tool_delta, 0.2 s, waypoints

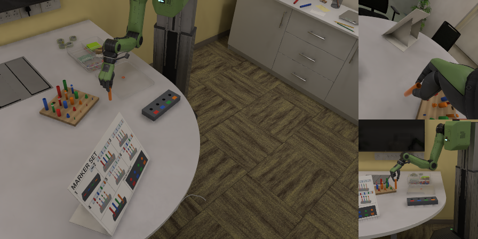R -280 1100 1315, 0 100 1, -26 1 -97, 5, tips 15 32 124, 16 58 125, 7 45 63, -10 43 56. Base. Camera 1247, 6 70 71, 100 -8 0

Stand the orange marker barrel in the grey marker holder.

R530493511499501490495t501514495i502488495m500500500r500499501 B500500500
